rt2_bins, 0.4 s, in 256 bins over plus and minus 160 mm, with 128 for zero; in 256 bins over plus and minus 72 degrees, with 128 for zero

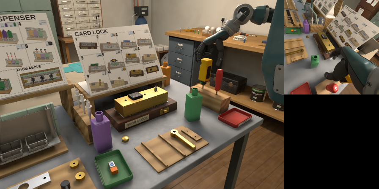R 483 -177 1043, -17 19 -97, 72 69 1, 58, tips 15 10 124, 24 83 125, 6 84 125, -10 41 65, -21 39 59. Camera -84 472 1288, 78 -44 -44, -50 -87 -1

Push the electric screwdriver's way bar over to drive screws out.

0 176 77 146 130 131 103 99 128 128 128 128 128 128 128 128 128 128 128 128 128 128 128
